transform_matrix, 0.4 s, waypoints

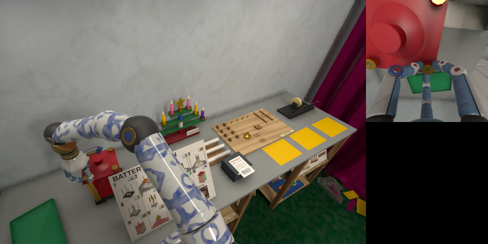R 572 285 200, 0 0 -100, -92 40 0, 18, tips 0 -17 147, 16 10 147, -14 6 146. Base. Camera 17 113 856, 68 -34 -65, -45 -89 0
matrix: -0.403 -0.915 -0.005 0.572 -0.915 0.403 -0.004 0.285 0.005 0.003 -1.000 0.200; gripper: 0.018; thumb: 0.000 -0.017 0.147; index: 0.016 0.010 0.147; middle: -0.014 0.006 0.146
base: 0.000 0.000 0.000

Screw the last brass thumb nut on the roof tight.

matrix: -0.973 -0.229 -0.005 0.572 -0.229 0.973 0.001 0.284 0.004 0.002 -1.000 0.201; gripper: 0.003; thumb: 0.000 0.001 0.138; index: -0.005 -0.003 0.134; middle: 0.006 -0.003 0.134
